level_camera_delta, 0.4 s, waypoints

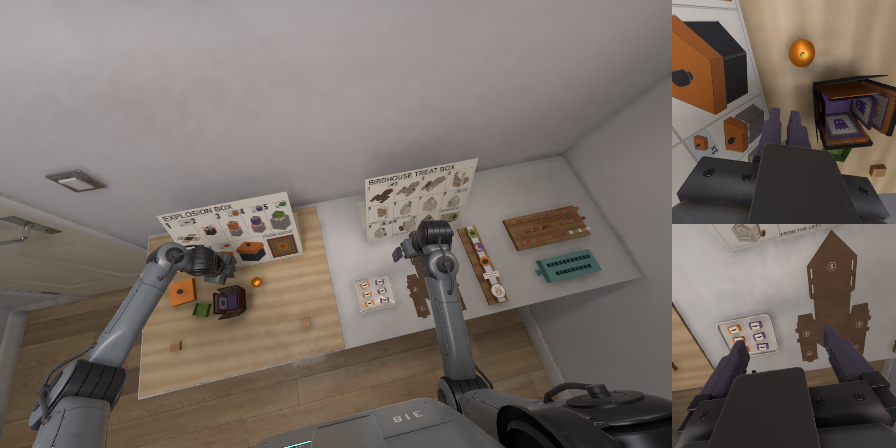R 247 788 198, 0 100 0, 98 0 20, 94. L -377 875 152, 0 100 2, -14 2 -99, 12. Base. Camera 990, 0 93 36, 100 0 0

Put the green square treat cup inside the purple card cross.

R500500500 L431501434498497500500 B500500500
